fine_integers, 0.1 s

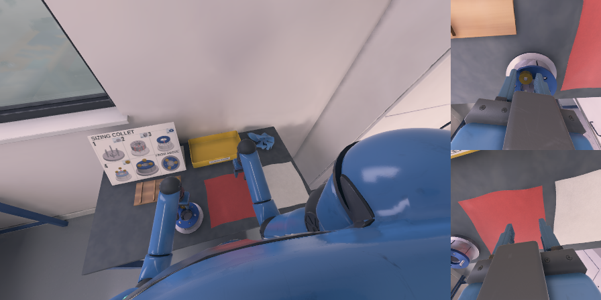R 430 -259 117, 0 1 -100, -15 -99 -1, 54. L 398 71 82, -1 2 -100, -43 -90 -1, 39. Base. Camera 97 -28 876, 54 -22 -81, -38 -92 0
42996,-25932,11701,-31269,2398,-67,5380,39827,7069,8206,-30498,6843,178,3946,0,0,0

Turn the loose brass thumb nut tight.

43007,-25932,11696,-31269,2398,-66,5380,39812,6980,8179,-31284,80,231,3946,1,5,1
